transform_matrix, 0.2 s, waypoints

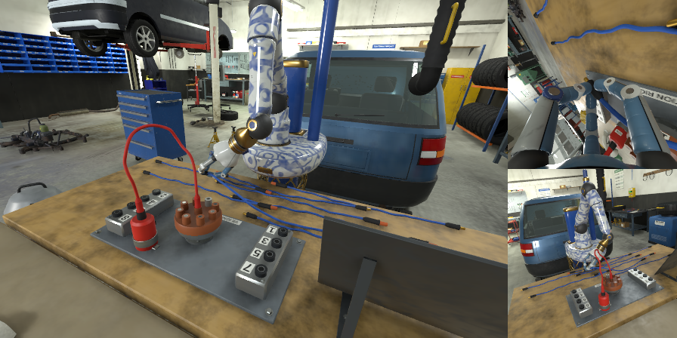R 391 -108 120, 2 -73 -68, 69 51 -51, 9, tips 0 -10 144, 13 4 145, -13 5 145. Base. Camera 965 318 432, -84 -37 -39, -42 91 3
matrix: -0.720 0.693 0.023 0.391 0.463 0.505 -0.728 -0.108 -0.516 -0.514 -0.685 0.120; gripper: 0.009; thumb: 0.000 -0.010 0.144; index: 0.013 0.004 0.145; middle: -0.013 0.005 0.145
base: 0.000 0.000 0.000

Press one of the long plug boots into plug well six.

matrix: -0.537 0.843 0.011 0.392 0.587 0.383 -0.714 -0.082 -0.606 -0.377 -0.700 0.138; gripper: 0.000; thumb: 0.000 -0.008 0.143; index: -0.007 0.000 0.134; middle: 0.007 0.001 0.134
